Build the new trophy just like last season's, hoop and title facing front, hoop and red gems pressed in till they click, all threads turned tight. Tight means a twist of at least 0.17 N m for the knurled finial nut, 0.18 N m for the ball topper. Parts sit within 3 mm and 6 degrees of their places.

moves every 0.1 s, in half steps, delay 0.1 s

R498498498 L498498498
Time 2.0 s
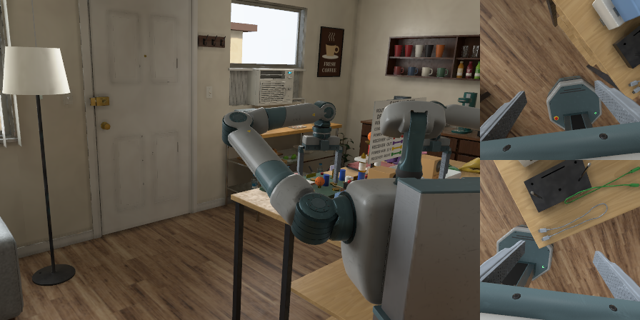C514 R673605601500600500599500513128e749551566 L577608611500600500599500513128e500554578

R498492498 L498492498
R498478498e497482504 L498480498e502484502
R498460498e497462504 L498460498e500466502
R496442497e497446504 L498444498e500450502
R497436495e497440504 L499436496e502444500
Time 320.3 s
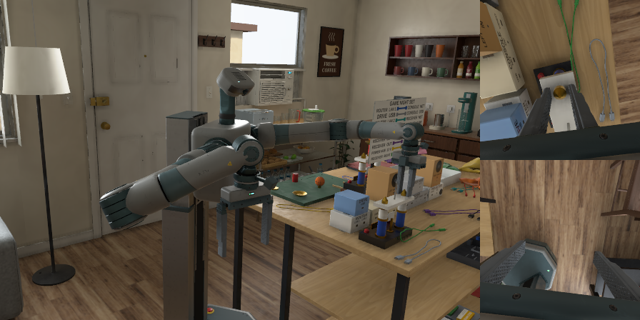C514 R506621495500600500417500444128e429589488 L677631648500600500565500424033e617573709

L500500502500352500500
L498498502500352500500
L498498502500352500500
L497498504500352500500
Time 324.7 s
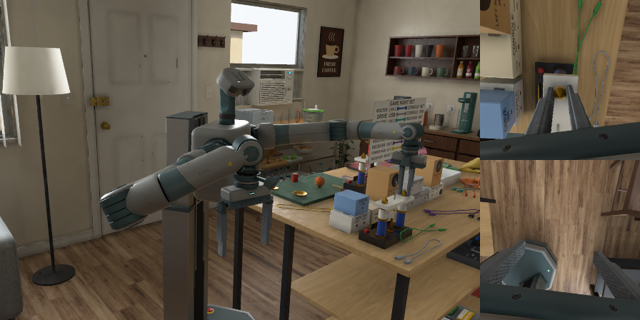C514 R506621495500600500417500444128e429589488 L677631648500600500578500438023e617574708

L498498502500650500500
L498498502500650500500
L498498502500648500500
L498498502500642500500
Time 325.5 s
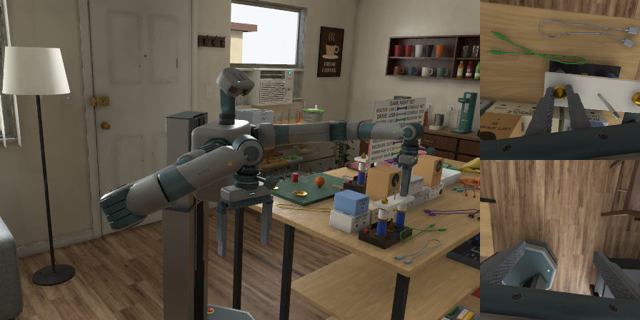C514 R506621495500600500417500444128e429589488 L677631648500600500439500421023e618574708

hold
hold
L498496502500456500510
L498496502500410500500
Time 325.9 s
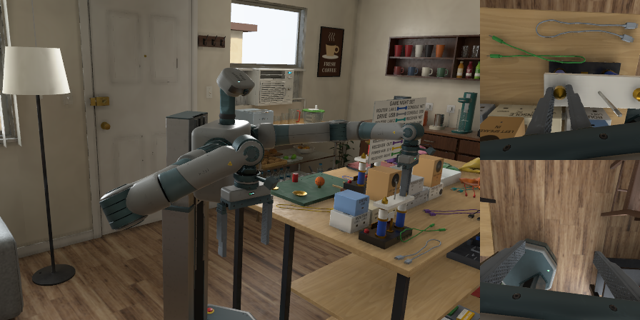C514 R506621495500600500417500444128e429589488 L677631648500600500437500423023e618574708

L498496502500374500500e499494496
L498496502500358500500
L498496502500354500500
L498498502500352500500
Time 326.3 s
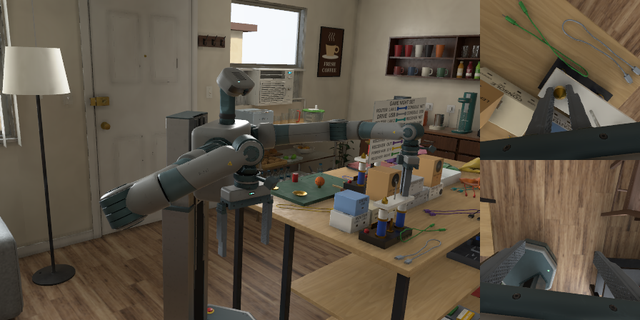C514 R506621495500600500417500444128e429589488 L677631648500600500487500401023e617574708

L499498504500352500500
L499500506500350500500
L499500506500350500500
L499500504500350500500
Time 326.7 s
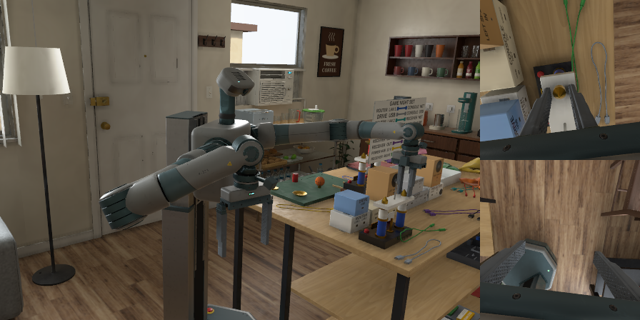C514 R506621495500600500417500444128e429589488 L677631648500600500564500423033e617573708

L498500502500352500500
L498498502500352500500
L498498502500352500500
L499498504500352500500
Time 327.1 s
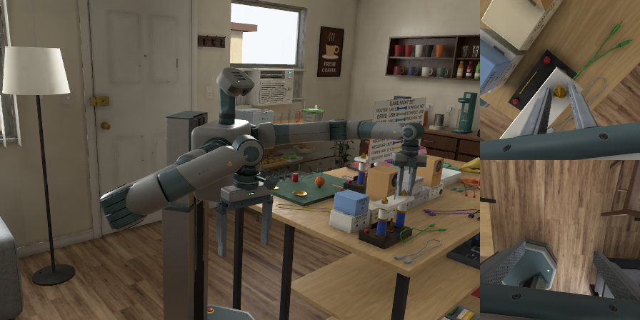C514 R506621495500600500417500444128e429589488 L677631648500600500600500505033e617573708

L499498504500352500500
L497498504500350498500
L498498502500350498500e498492500
L498498502500350498500
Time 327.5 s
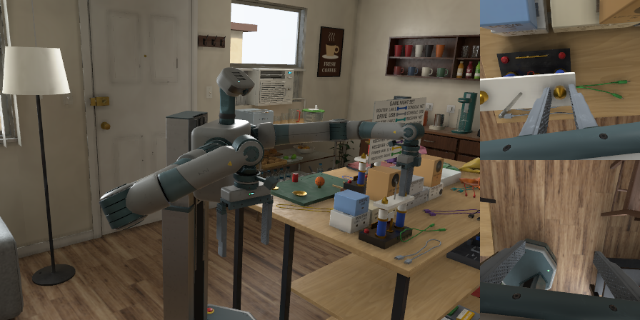C514 R506621495500600500417500444128e429589488 L677631648499600500572500570033e617573708

L500498502500352500500
L500498502498352500500
L499498504498352500500
L497498504500352500500
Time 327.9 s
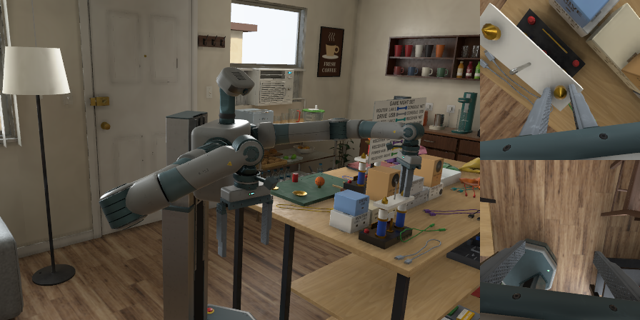C514 R506621495500600500417500444128e429589488 L677631648500600500488500599033e617572708

L497498504500352500500
L498498502500350500500
L498498502500350500500
L500498502500350500500
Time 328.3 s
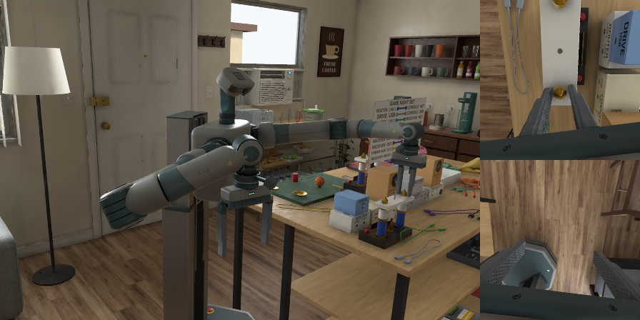C514 R506621495500600500417500444128e429589488 L677631648500600500419500558033e617572709

L499498504500352500500
L499498504500360500500
L497498504500398500500
L498498502500448500483
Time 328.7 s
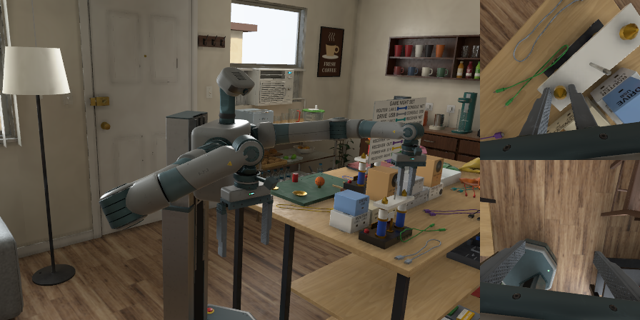C514 R506621495500600500417500444128e429589488 L677631648500600500402500483033e617572709

L498498502500520500500
L498498502500580500500
L498498502500622500500
L498498502500640500500
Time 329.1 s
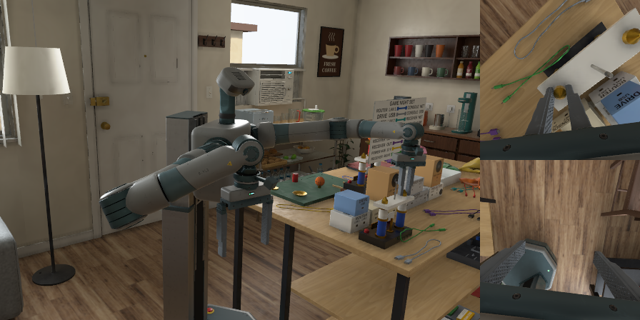C514 R506621495500600500417500444128e429589488 L677631648500600500400500493022e617572709

L498498502500646500490
L498498502500648500500
L498498502500648500500
L498498502500648500500
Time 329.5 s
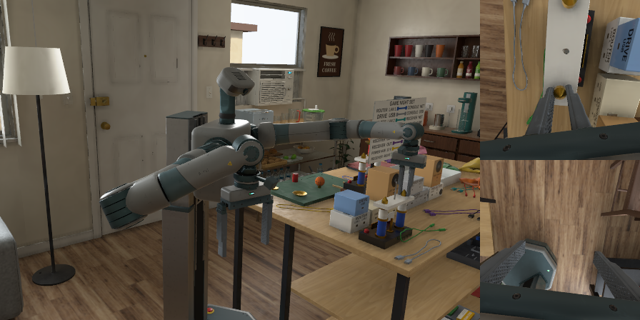C514 R506621495500600500417500444128e429589488 L677631648500600500426500567022e617572709

L498498502500648500500
L498498502500650500500
L498498502500650500500
L498498502500650500500
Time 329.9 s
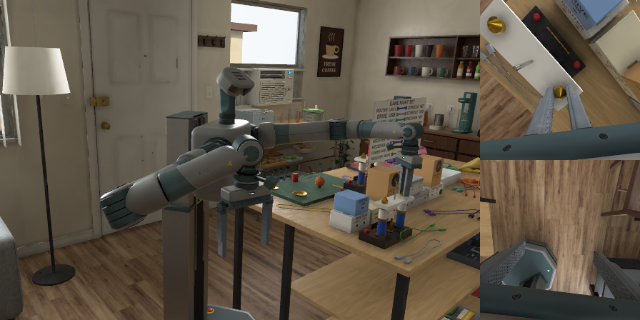C514 R506621495500600500417500444128e429589488 L677631648500600500499500600022e617573709

L498498502500648500500
L498498502500648500500
L498498502500648500500
L498498502500650500500
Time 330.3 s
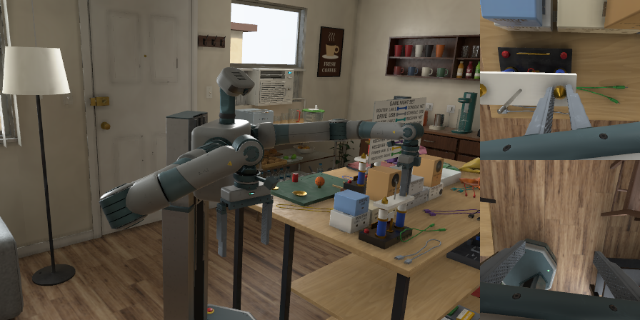C514 R506621495500600500417500444128e429589488 L677631648500600500572500569022e617573709

L498498502500650500500
L498498502500648500500
L498498502500648500500
L498498502500648500500
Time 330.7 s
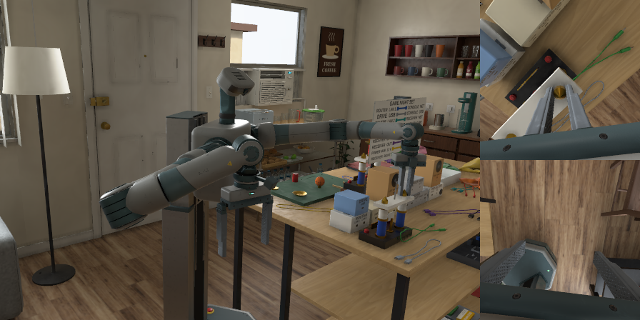C514 R506621495500600500417500444128e429589488 L677631648500600500600500494022e617574709

L498498502500650500500
L498498502500650500500
L498498502500650500500
L498498502500648500500
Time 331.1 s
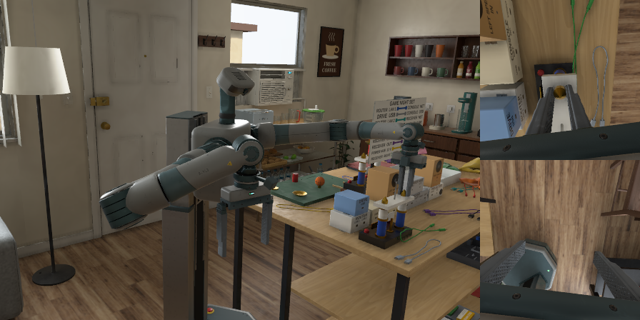C514 R506621495500600500417500444128e429589488 L677631648500600500563500423022e617574708

L498498502500648500500
L498498502500648500500
L498498502500648500500
L498498502500642500500
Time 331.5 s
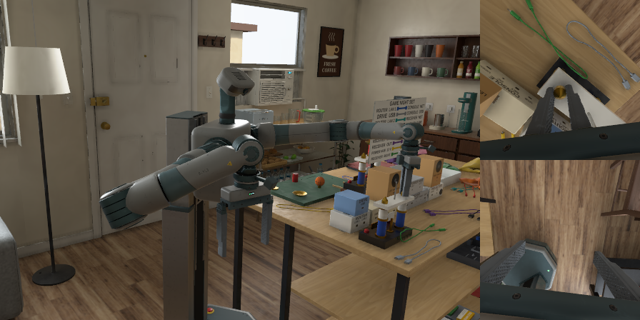C514 R506621495500600500417500444128e429589488 L677631648500600500497500400022e618574708

L498498502500604500500
L498498502500560500500
hold
hold
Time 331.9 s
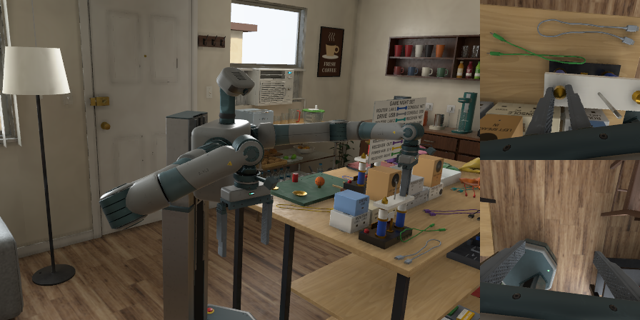C514 R506621495500600500417500444128e429589488 L677631648500600500437500422022e618574708

hold
hold
L500496502500454500511
L500496502500408500500
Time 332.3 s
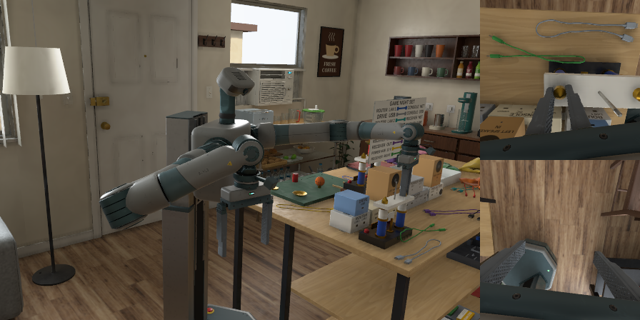C514 R506621495500600500417500444128e429589488 L677631648500600500436500423022e618574708

L500498502500372500500
L497498504500358500500e498492498
L497500504500354500500
L499498504500352500500
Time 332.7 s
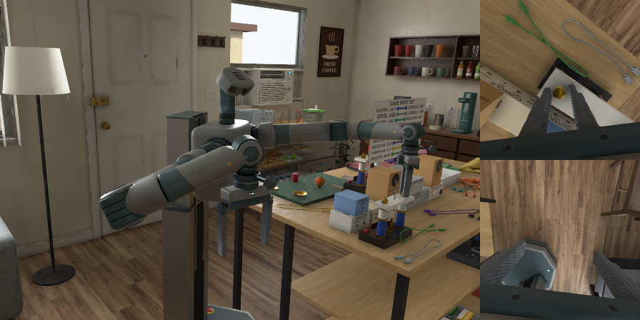C514 R506621495500600500417500444128e429589488 L677631648500600500488500401033e618574708

L499498504500352500500
L497498504500352500500
L497498504500352500500
L497498504500352500500
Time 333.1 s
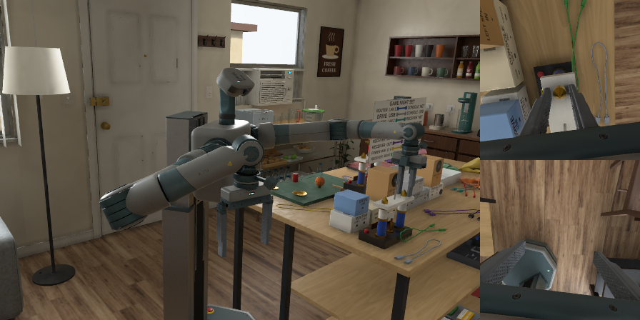C514 R506621495500600500417500444128e429589487 L677631648500600500564500423033e617573708

L497498504500352500500
L498498502500350500500
L500500502500350498500
L500500502500350498500
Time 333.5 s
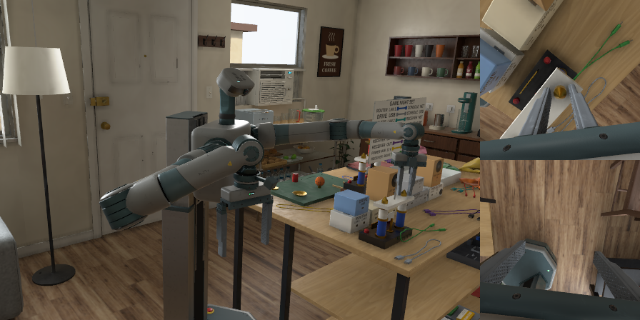C514 R506621495500600500417500444128e429589487 L677631648499600500600501505033e617573708

L500498502500352498500
L497498504500352500500
L497498504498352500500
L497498504498352500500
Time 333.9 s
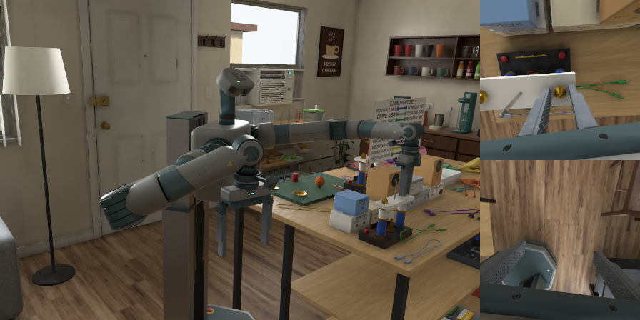C514 R506621495500600500417500444128e429589487 L677631648500600500564500577033e617573708

L498498502500352500500
L500498502500352500500
L500498502500350500500
L500498502500350500500
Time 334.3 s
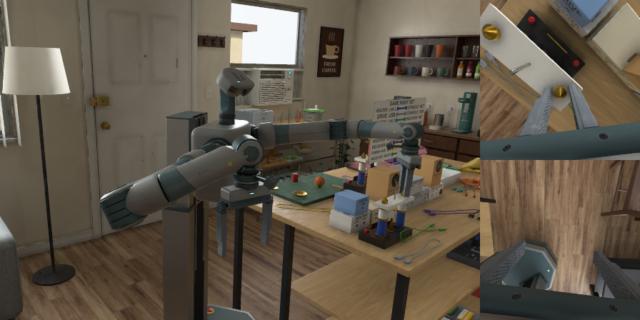C514 R506621495500600500417500444128e429589487 L677631648500600500488500599033e617573708

L497498504500350500500
L497498504500352500500
L497500504500352500500
L500500502500352500500
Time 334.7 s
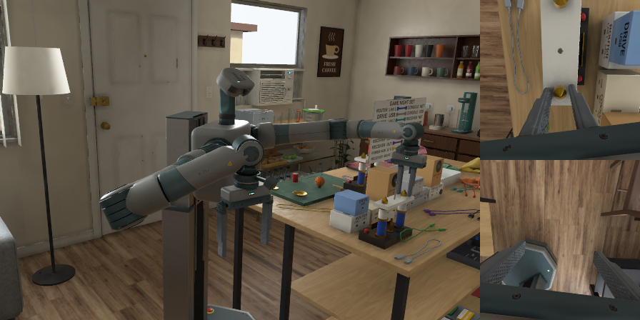C514 R506621495500600500417500444128e429589487 L677631648500600500425500566033e617573709

L500498502500352500500
L498498502500358500500e502492490
L497498504500396500500
L497498504500448500482
